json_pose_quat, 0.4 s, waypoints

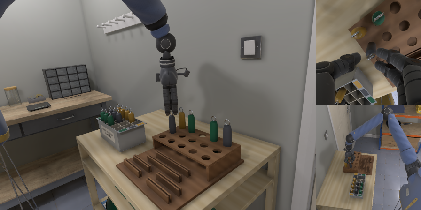R 665 -570 180, 6 6 -100, -74 -66 -8, 29, tips 0 -27 177, 15 25 178, -15 25 179. Base. Camera 67 -1084 432, 68 67 -28, 68 -73 -10
{"arm": {"position": [0.665, -0.570, 0.180], "rotation": [0.040, -0.912, 0.408, -0.015], "gripper": 0.029, "thumb": [0.000, -0.027, 0.177], "index": [0.015, 0.025, 0.178], "middle": [-0.015, 0.025, 0.179]}, "base": [0.000, 0.000, 0.000]}

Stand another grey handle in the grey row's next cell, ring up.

{"arm": {"position": [0.665, -0.570, 0.139], "rotation": [0.041, -0.912, 0.408, -0.016], "gripper": 0.019, "thumb": [0.000, -0.021, 0.177], "index": [0.015, 0.020, 0.178], "middle": [-0.015, 0.019, 0.179]}}
